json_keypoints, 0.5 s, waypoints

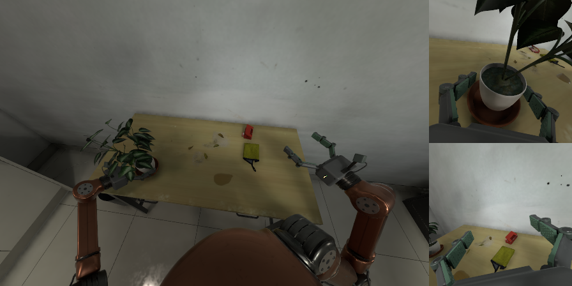R 301 -532 288, 98 -19 -7, -19 -98 3, 138. L 753 16 53, 19 -91 -37, -98 -21 0, 120. Camera 225 -45 743, 48 -36 -80, -60 -80 0
{"right": {"points": [183.2, -509.3, 296.4, 315.6, -454.6, 285.3, 285.9, -609.7, 290.7]}, "left": {"points": [729.8, 124.8, 97.2, 684.4, 1.2, 53.1, 821.2, 30.2, 52.8]}}

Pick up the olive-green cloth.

{"right": {"points": [194.8, -519.4, 292.1, 325.4, -475.8, 274.9, 297.0, -611.8, 276.5]}, "left": {"points": [728.4, 145.9, 96.0, 683.1, 22.3, 51.7, 819.9, 51.4, 51.4]}}
